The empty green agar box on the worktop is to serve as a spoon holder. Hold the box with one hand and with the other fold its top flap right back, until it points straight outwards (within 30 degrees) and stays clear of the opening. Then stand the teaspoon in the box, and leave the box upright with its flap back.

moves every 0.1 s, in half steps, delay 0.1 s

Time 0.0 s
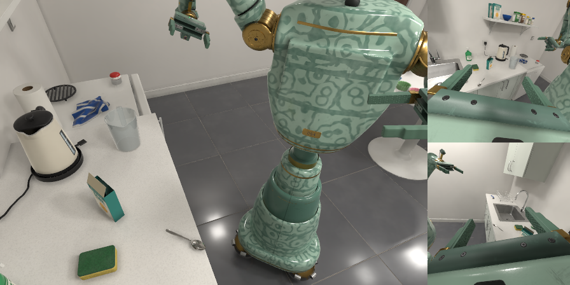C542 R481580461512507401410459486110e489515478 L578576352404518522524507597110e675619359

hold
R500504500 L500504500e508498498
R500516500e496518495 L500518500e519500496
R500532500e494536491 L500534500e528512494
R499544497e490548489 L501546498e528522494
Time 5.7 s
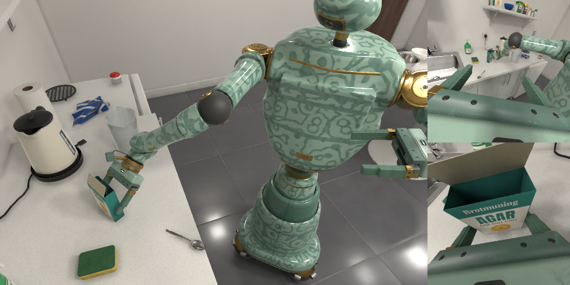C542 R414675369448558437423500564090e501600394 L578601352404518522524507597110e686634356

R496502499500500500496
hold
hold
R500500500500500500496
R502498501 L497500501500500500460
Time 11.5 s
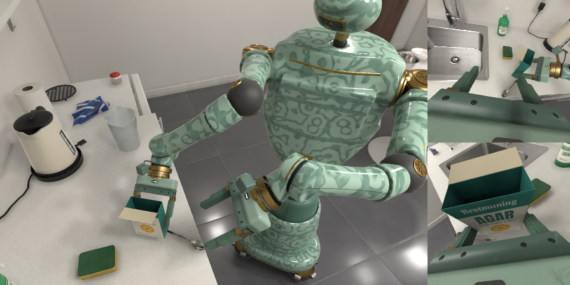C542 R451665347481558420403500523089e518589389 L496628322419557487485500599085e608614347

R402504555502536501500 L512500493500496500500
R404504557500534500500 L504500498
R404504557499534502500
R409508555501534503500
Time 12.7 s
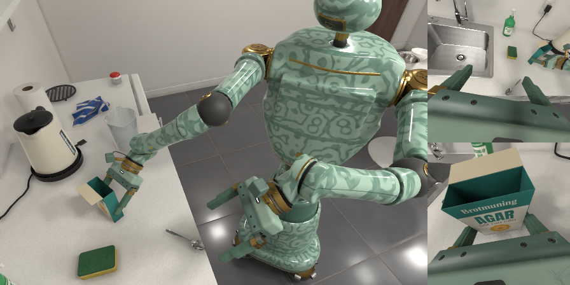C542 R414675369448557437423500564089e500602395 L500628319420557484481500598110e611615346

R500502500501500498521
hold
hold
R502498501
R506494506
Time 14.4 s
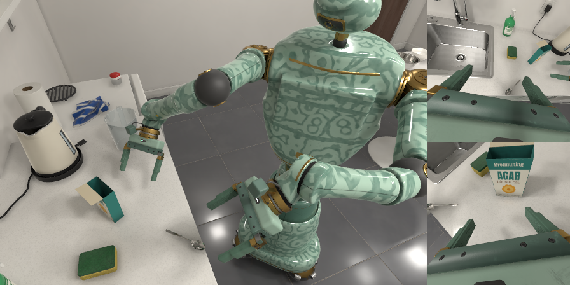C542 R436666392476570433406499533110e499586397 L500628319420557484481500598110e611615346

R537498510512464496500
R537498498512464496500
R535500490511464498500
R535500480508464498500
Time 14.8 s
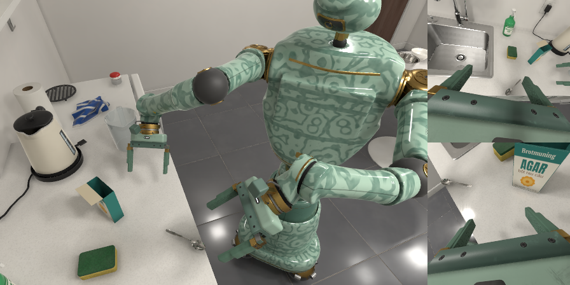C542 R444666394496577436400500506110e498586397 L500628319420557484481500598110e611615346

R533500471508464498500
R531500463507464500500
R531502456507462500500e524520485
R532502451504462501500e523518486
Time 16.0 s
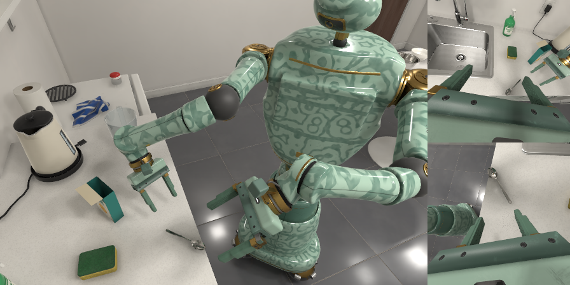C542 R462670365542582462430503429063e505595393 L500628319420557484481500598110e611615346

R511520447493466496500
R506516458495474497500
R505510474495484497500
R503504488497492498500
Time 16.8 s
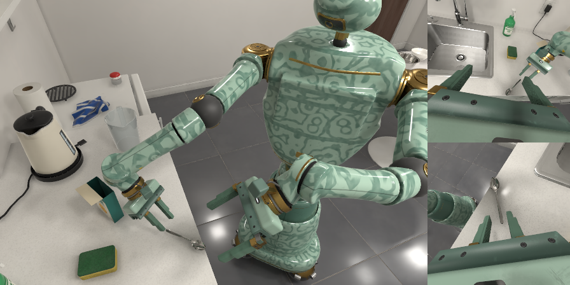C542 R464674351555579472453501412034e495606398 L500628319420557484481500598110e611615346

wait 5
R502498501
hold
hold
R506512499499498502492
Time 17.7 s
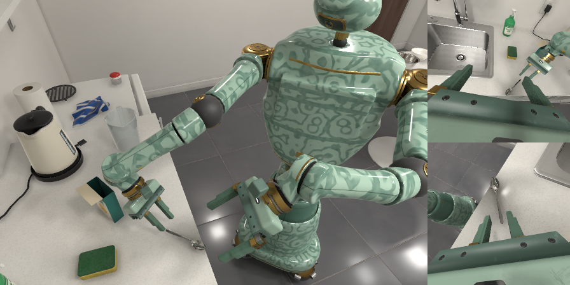C542 R465674352555579472453501412034e495606398 L500628319420557484481500598110e611615346

R511526498
R512534496500500500500
R510536495
R507532500
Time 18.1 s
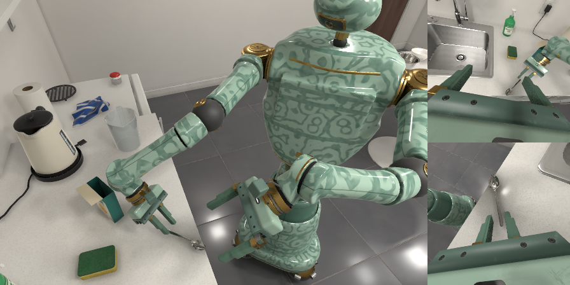C542 R467680351554579472453501412026e496609398 L500628319420557484481500598110e611615346

R502524501
hold
R501506503
hold
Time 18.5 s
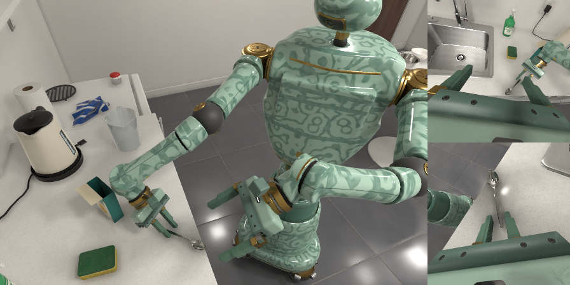C542 R467684351554579471453500412026e495613399 L500628319420557484481500598110e611615346

hold
R500504500500500500474
hold
hold
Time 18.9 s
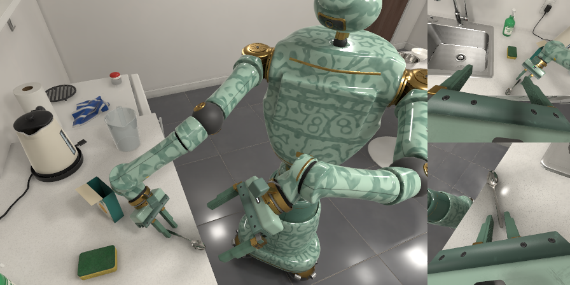C542 R467684350554579470453499412011e495613399 L500628319420557484481500598110e611615346

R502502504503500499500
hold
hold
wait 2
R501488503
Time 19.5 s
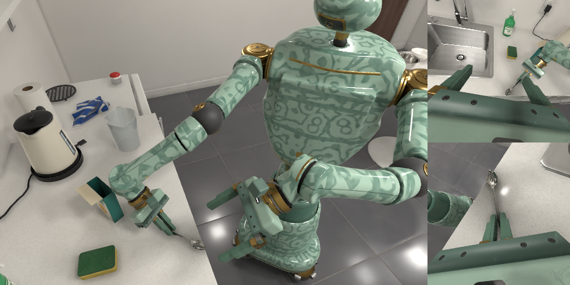C542 R467684350555579471453500412008e495613399 L500628319420557484481500598110e611615346

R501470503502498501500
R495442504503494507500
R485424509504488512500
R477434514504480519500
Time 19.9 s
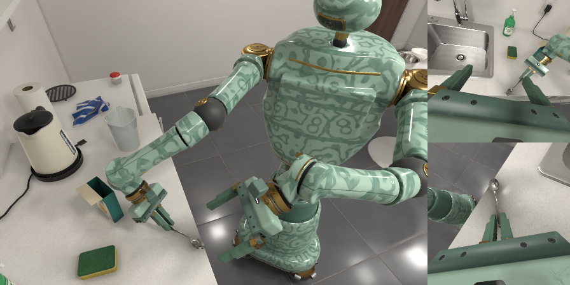C542 R466675351553581474456500410009e497607397 L500628319420557484481500598110e611615346

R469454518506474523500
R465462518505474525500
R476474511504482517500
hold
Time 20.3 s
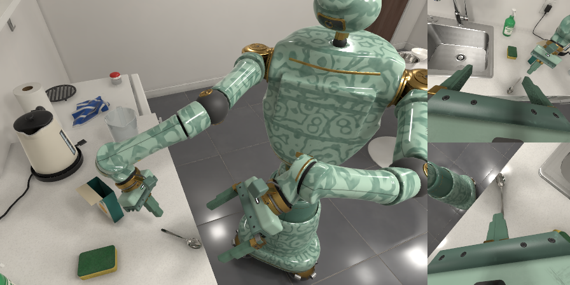C542 R459665354542590485472497404000e499600395 L500628319420557484481500598110e611615346

hold
R500500500500500500534
R503504499499502497500
R507512497497506493500
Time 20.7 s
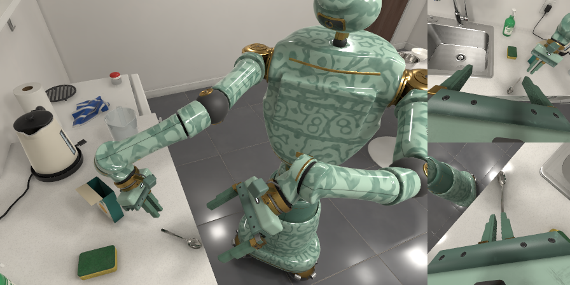C542 R459665354541590486473498404027e499600395 L500628319420557484481500598110e611615346

R510524492496510488500
R514534490496514481500
R514540490495518478500
R512538489496518481500
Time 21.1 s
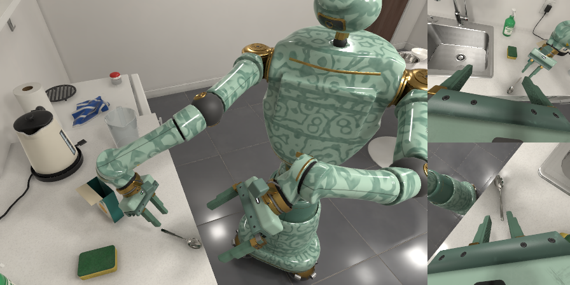C542 R461671353550584480465499406034e495604398 L500628319420557484481500598110e611615346

R510526492496512488500
R508514495497506493500
R503506499498504496500
R500502500499502497500
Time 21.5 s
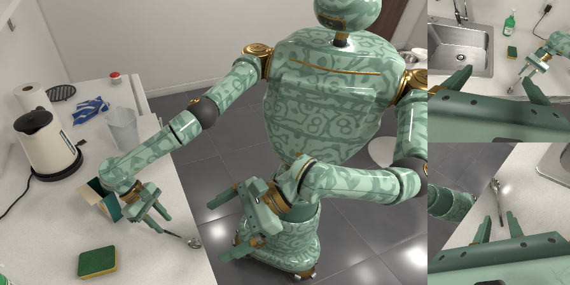C542 R463676351555579474458500409034e491609401 L500628319420557484481500598110e611615346

hold
hold
hold
R506508499500500500492
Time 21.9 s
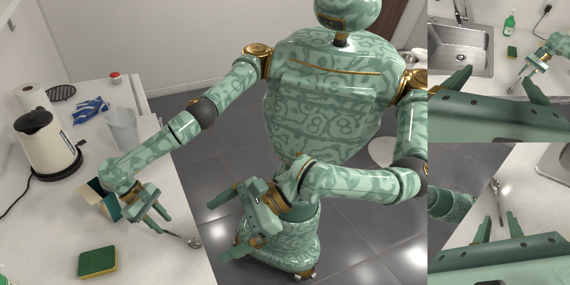C542 R463677351556579474457500410034e491610401 L500628319420557484481500598110e611615346

R508520498
R506526499
R503526499
R502524501
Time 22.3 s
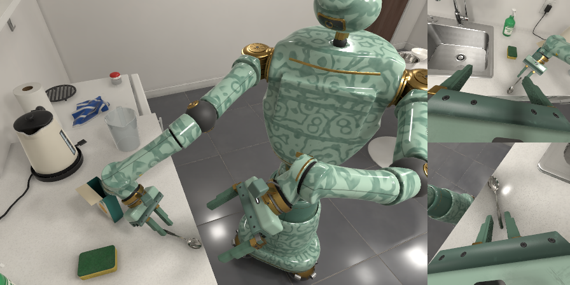C542 R464681350556579474457501410026e491613402 L500628319420557484481500598110e611615346

R502518501
hold
hold
hold
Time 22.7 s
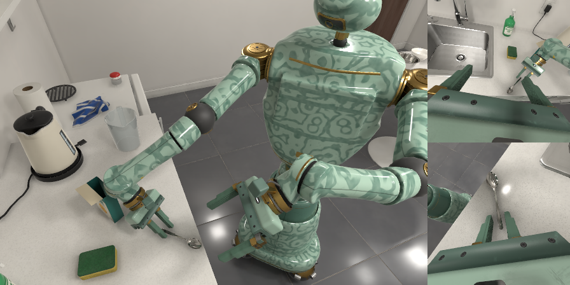C542 R464684350556579474457500410026e489616404 L500628319420557484481500598110e611615346

R502504501500500500474
hold
hold
hold
hold
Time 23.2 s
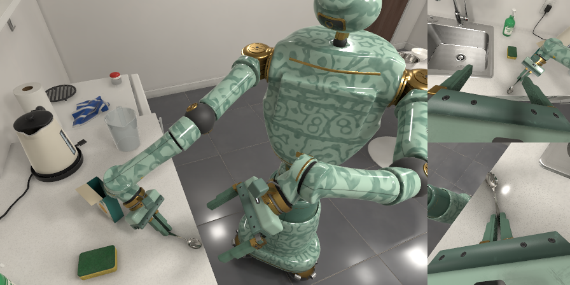C542 R464684350556579473457499410008e489616404 L500628319420557484481500598110e611615346

hold
R501498503
R501490503
R499474502501498503500
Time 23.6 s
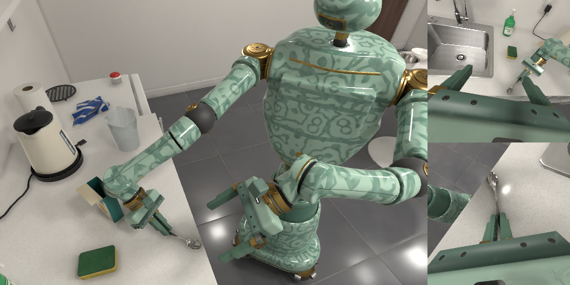C542 R464684350556579473457500410006e490616403 L500628319420557484481500598110e611615346

R498462503502496504500
R495446504503494507500
R490440508502490511500
R480446513504482517500
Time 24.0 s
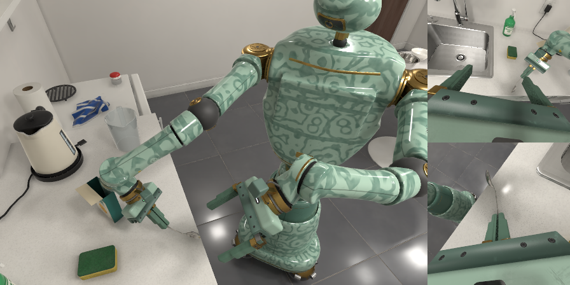C542 R463674351553581476460499408002e492609400 L500628319420557484481500598110e611615346

R470456516505476522500
R466462519505474525500
R467462517506474528500
R467462517506474528500
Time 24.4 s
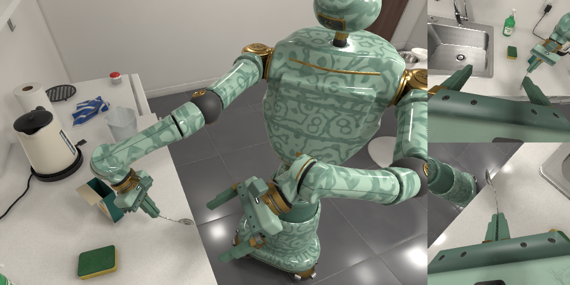C542 R456665354542590488477497403002e494602398 L500628319420557484481500598110e611615346

R466462516504474527500
R464460515503476528500
R466460516500476529500
R466460516499476531500
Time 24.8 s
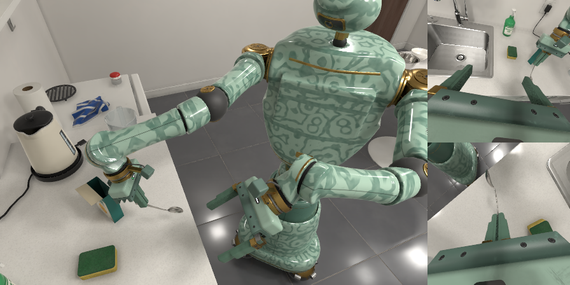C542 R449657358523597497496497400002e498598396 L500628319420557484481500598110e611615346

R464458515499478531500
R462458514498478529500
R464458512495478530500e533492486
R464458512494478532500e538494486
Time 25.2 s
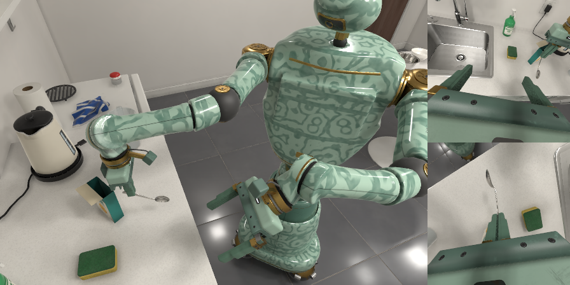C542 R440648361501600497515497401002e505596392 L500628319420557484481500598110e611615346

R466456511492478531500
R466458511492478531500
R465460510490478530500
R463460509490478527500
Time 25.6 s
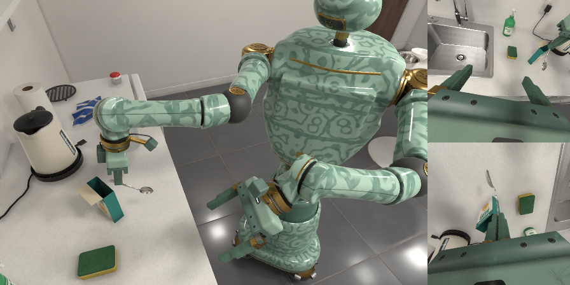C542 R433639363478597490532497405002e513595390 L500628319420557484481500598110e611615346

R463460509490478527500
R465460510487476527500
R465460510485474526500
R465462510485474523500
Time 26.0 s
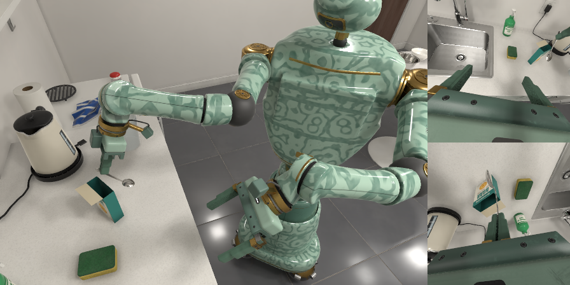C542 R424630365462589476548497413002e515597389 L500628319420557484481500598110e611615346

R465462510485474523500
R466462509483474522500
R467464507483474522500
R474476507486474522500
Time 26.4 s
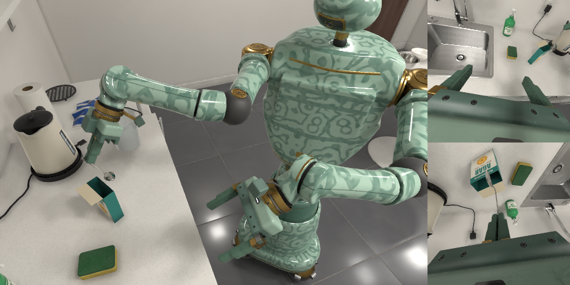C542 R417622367454578458565497424002e513596389 L500628319420557484481500598110e611615346

R482490505488476518500
R492502502490484512500
R497508501493490507500
R501508498498494503500
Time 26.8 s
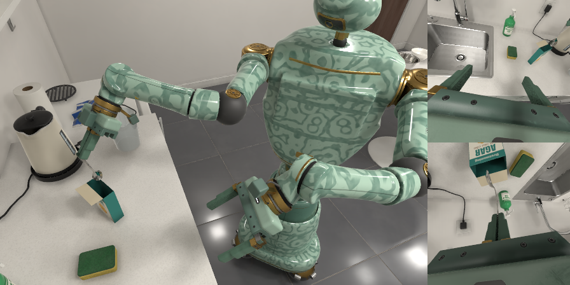C542 R413621368453568444576499435002e510597390 L500628319420557484481500598110e611615346

hold
R502500501
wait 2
R502502501496500502500
R502504501494500506500
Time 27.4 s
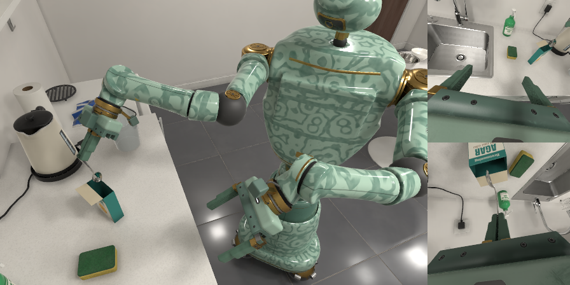C542 R413621368453568443577500436002e510598390 L500628319420557484481500598110e611615346

R502510501493500507500
R502516501491500506500
R501528503
R501540503499500502500
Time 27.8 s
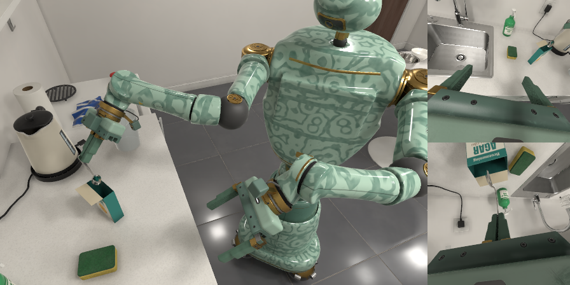C542 R413624368450563440577500436002e511601390 L500628319420557484481500598110e611615346

R501546503
R502552501
R502560501
R500564500
